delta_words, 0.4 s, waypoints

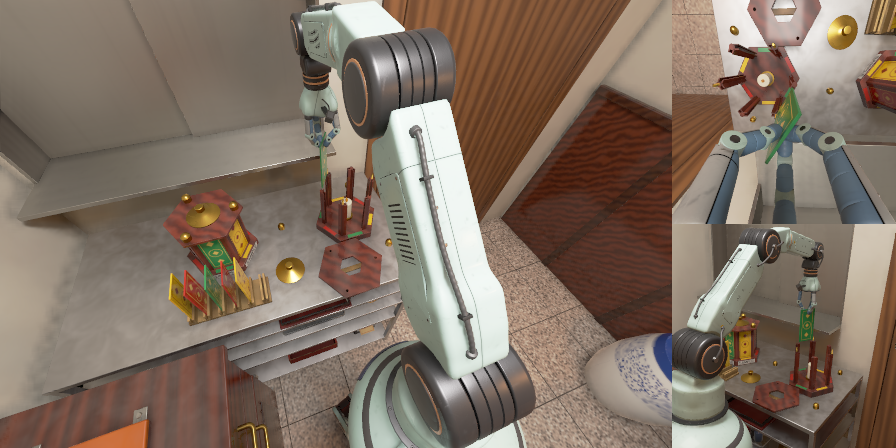R -39 430 632, 4 100 -3, -98 4 18, 0, tips 0 -11 146, 6 4 145, -5 4 146. Base. Head -34 51. Camera 756, 0 78 62, 100 0 0

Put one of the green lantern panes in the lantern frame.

R down 9 away 1 tipaway 0 close 1t500514493i486491490m514490489 B500500500 E501500
